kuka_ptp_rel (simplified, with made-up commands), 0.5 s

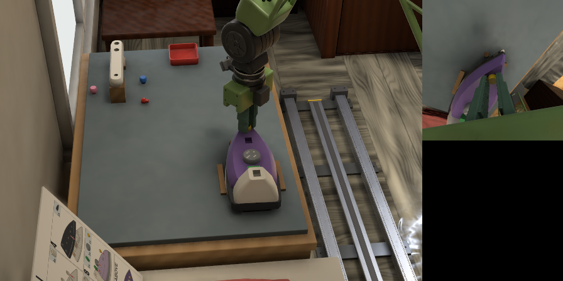R joints 6 30 127 1 23 1, 661 -60 75, 0 1 -100, -13 -99 0, 15. Torso joints 586. Base. Camera 70 962 1054, 42 -63 -65, -83 -55 0

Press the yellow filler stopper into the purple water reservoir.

PTP_REL {A1 -0.01, A2 1.13, A3 0.28, A4 0.04, A5 -1.34, A6 -0.04}
GRIP(8.9)
